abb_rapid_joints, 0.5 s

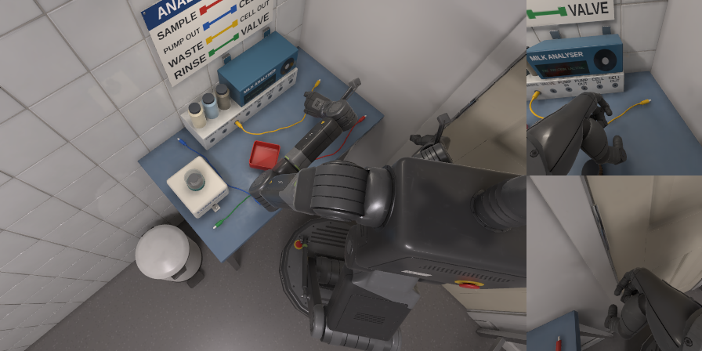R joints 13 12 -56 130 -34 -115 132, 361 -81 130, 64 30 -71, 25 -95 -17, 9, tips 17 30 106, 18 64 107, 6 44 74, -10 40 66, -22 39 60. L joints 12 26 -29 114 -13 -88 108, 474 239 68, 48 -22 -85, -41 -91 0, 26, tips 16 -19 107, 16 -75 108, 6 -44 74, -10 -40 65, -22 -39 59. Torso joints 370. Base. Camera -196 338 958, 37 6 -93, 18 -98 1
T_ROB_R: MoveAbsJ [12.7,12.5,-55.6,130.0,-33.7,-115.0,131.9], vmax, fine, tool0;
T_ROB_R: g_MoveTo 8.9;
T_ROB_R: Set_thumb [16.8,30.0,105.8];
T_ROB_R: Set_index [17.6,64.1,107.5];
T_ROB_R: Set_middle [6.4,43.6,74.3];
T_ROB_R: Set_ring [-10.2,40.1,66.1];
T_ROB_R: Set_little [-21.5,38.9,59.6];
T_ROB_L: MoveAbsJ [12.0,26.5,-29.1,113.9,-12.7,-88.0,107.6], vmax, fine, tool0;
T_ROB_L: g_MoveTo 25.6;
T_ROB_L: Set_thumb [16.2,-18.8,106.7];
T_ROB_L: Set_index [16.2,-75.1,107.8];
T_ROB_L: Set_middle [6.3,-43.6,73.9];
T_ROB_L: Set_ring [-9.9,-39.6,65.2];
T_ROB_L: Set_little [-21.6,-38.9,58.7];
Set_torso [370.2];
Set_base [0.0,0.0,0.0];

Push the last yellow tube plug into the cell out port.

T_ROB_R: MoveAbsJ [12.6,12.5,-55.6,129.9,-33.7,-115.0,132.0], vmax, fine, tool0;
T_ROB_R: g_MoveTo 9.5;
T_ROB_R: Set_thumb [16.9,29.8,105.9];
T_ROB_R: Set_index [17.5,63.7,107.3];
T_ROB_R: Set_middle [6.4,43.7,74.6];
T_ROB_R: Set_ring [-10.2,39.9,65.5];
T_ROB_R: Set_little [-21.3,38.9,59.7];
T_ROB_L: MoveAbsJ [24.7,21.1,-28.6,89.4,-10.8,-76.3,106.2], vmax, fine, tool0;
T_ROB_L: Set_thumb [16.1,-17.8,106.7];
T_ROB_L: Set_index [16.8,-75.8,107.5];
T_ROB_L: Set_middle [6.3,-43.7,73.5];
T_ROB_L: Set_ring [-10.0,-39.5,65.4];
T_ROB_L: Set_little [-20.7,-38.8,59.8];
Set_base [0.0,-0.1,0.0];
